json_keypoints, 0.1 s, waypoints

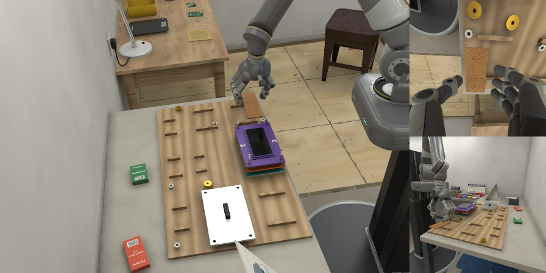R 467 -254 71, 8 -14 -99, 99 16 5, 65, tips 0 -45 176, 30 43 178, 0 43 178, -30 43 178. Base. Camera 560 1025 966, 6 -76 -65, -100 -2 -7
{"arm": {"points": [458.0, -236.9, 189.7, 425.3, -260.4, 68.9, 508.8, -246.7, 73.4], "thumb": [0.0, -45.4, 175.9], "index": [30.3, 42.9, 178.0], "middle": [0.0, 42.6, 178.1], "ring": [-30.3, 43.1, 178.0]}, "base": [0.0, 0.0, 0.000]}

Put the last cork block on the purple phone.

{"arm": {"points": [457.7, -237.1, 183.1, 425.0, -261.0, 62.3, 508.8, -247.0, 66.9], "thumb": [0.0, -45.0, 176.3], "index": [30.3, 43.6, 178.0], "middle": [0.0, 43.6, 178.0], "ring": [-30.3, 43.7, 178.2]}, "base": [0.4, 0.0, 0.000]}
